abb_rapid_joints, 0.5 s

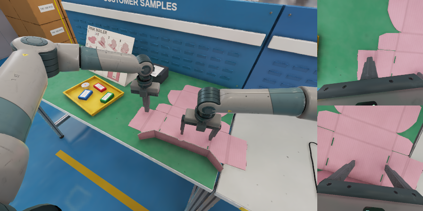R joints 85 23 -102 112 -110 79 -87, 555 -53 27, 18 0 -98, -1 -100 0, 116. L joints 92 35 -109 92 91 -72 59, 647 210 34, 0 0 -100, 5 -100 0, 0. Torso joints 683. Base. Head 14 45. Camera 134 18 610, 68 17 -71, 24 -97 0
T_ROB_R: MoveAbsJ [85.1,23.4,-102.4,112.1,-110.2,78.9,-87.2], vmax, fine, tool0;
T_ROB_R: g_MoveTo 116.0;
T_ROB_L: MoveAbsJ [91.9,35.0,-109.3,91.6,91.2,-71.6,59.0], vmax, fine, tool0;
T_ROB_L: g_MoveTo 0.0;
Set_torso [682.9];
Set_base [0.0,0.0,0.0];
Set_head [14.1,45.1];

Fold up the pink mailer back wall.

T_ROB_R: MoveAbsJ [85.1,23.6,-102.4,112.2,-110.3,78.8,-87.3], vmax, fine, tool0;
T_ROB_L: MoveAbsJ [92.0,34.7,-109.3,91.7,91.2,-71.7,59.2], vmax, fine, tool0;
Set_base [24.2,88.4,-8.9];
